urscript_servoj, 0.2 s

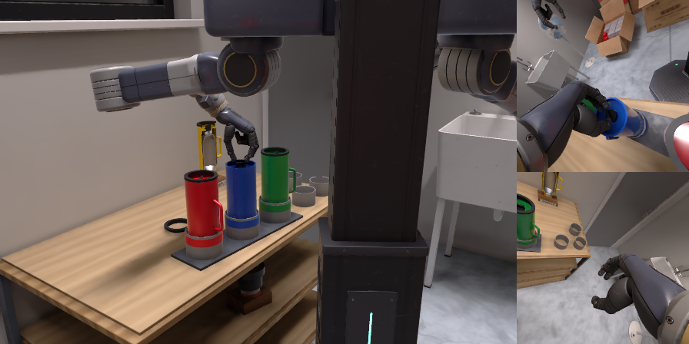R joints 53 67 -63 115 56 -91 29, 476 -184 361, 0 0 -100, 96 28 0, 43, tips 15 17 124, 24 76 125, 6 76 125, -10 40 66, -22 39 59. L joints 74 80 -95 94 113 -71 -70, 415 266 252, 0 2 -100, -11 99 2, 20, tips 15 -29 124, 24 -64 125, 6 -65 125, -10 -40 66, -21 -39 60. Torso joints 669. Base. Camera -827 140 615, 95 6 -31, 6 -100 -1
servoj([0.9297, 1.1659, -1.1042, 1.9984, 0.9851, -1.5908, 0.5131]) # right
rq_move(140) # right
set_thumb([0.015, 0.017, 0.124]) # right
set_index([0.024, 0.076, 0.125]) # right
set_middle([0.006, 0.076, 0.125]) # right
set_ring([-0.010, 0.040, 0.066]) # right
set_little([-0.022, 0.039, 0.059]) # right
servoj([1.2983, 1.3986, -1.6563, 1.6438, 1.9773, -1.2380, -1.2236]) # left
rq_move(202) # left
set_thumb([0.015, -0.029, 0.124]) # left
set_index([0.024, -0.064, 0.125]) # left
set_middle([0.006, -0.065, 0.125]) # left
set_ring([-0.010, -0.040, 0.066]) # left
set_little([-0.021, -0.039, 0.060]) # left
set_torso([0.669])
set_base([0.000, 0.000, 0.0000])

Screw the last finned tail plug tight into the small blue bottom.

servoj([0.9288, 1.1669, -1.1034, 1.9965, 0.9858, -1.5907, 0.5124]) # right
rq_move(139) # right
set_thumb([0.015, 0.018, 0.124]) # right
set_middle([0.006, 0.075, 0.125]) # right
set_ring([-0.010, 0.040, 0.065]) # right
set_little([-0.021, 0.039, 0.060]) # right
servoj([1.4227, 1.4302, -1.7186, 1.8152, 1.8395, -0.9748, -0.8073]) # left
rq_move(201) # left
set_thumb([0.015, -0.029, 0.125]) # left
set_middle([0.007, -0.065, 0.125]) # left
set_ring([-0.010, -0.040, 0.065]) # left
set_little([-0.021, -0.039, 0.059]) # left
set_base([0.000, 0.000, 0.0004])
